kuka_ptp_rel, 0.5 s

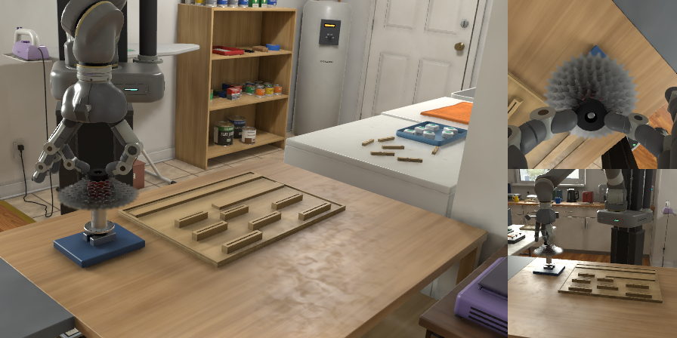R joints -28 39 -38 99 13 61 69, 623 0 161, 0 0 -100, -31 -95 0, 31, tips 0 -30 158, 30 99 175, 0 24 161, -30 95 176. Torso joints 786. Base. Camera 1655 -2 529, -91 27 -32, 26 96 7

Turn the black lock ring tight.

PTP_REL {A1 -5.99, A2 3.66, A3 -8.77, A4 0.04, A5 6.56, A6 3.38, A7 28.96}
GRIP(16.0)
